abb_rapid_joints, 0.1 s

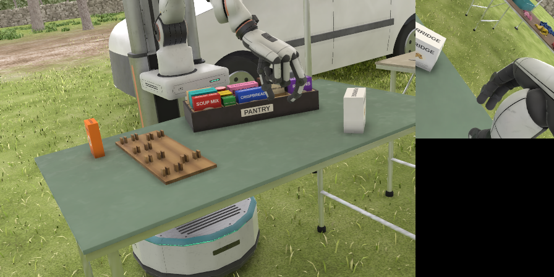R joints 8 32 90 30 37 -72, 758 -4 164, 0 1 -100, 91 42 1, 47, tips 21 33 177, 34 101 178, 9 101 178, -14 57 94, -30 56 84. Torso joints 516. Base. Camera 1697 -748 491, -83 43 -34, 50 86 -12
MoveAbsJ [8.1,31.8,89.8,30.1,37.4,-71.8], vmax, fine, tool0;
g_MoveTo 46.8;
Set_thumb [21.5,32.6,176.6];
Set_index [33.5,100.7,177.8];
Set_middle [9.1,100.6,178.0];
Set_ring [-14.0,57.1,93.9];
Set_little [-30.0,55.7,84.3];
Set_torso [515.6];
Set_base [0.0,0.0,0.0];

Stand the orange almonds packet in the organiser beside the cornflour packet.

MoveAbsJ [12.1,30.6,91.4,28.8,35.3,-68.1], vmax, fine, tool0;
g_MoveTo 47.1;
Set_thumb [21.4,32.3,176.4];
Set_index [33.6,100.3,177.8];
Set_middle [9.1,101.0,177.9];
Set_ring [-14.1,57.1,94.4];
Set_little [-29.7,55.6,84.3];
Set_base [0.0,-0.2,0.0];
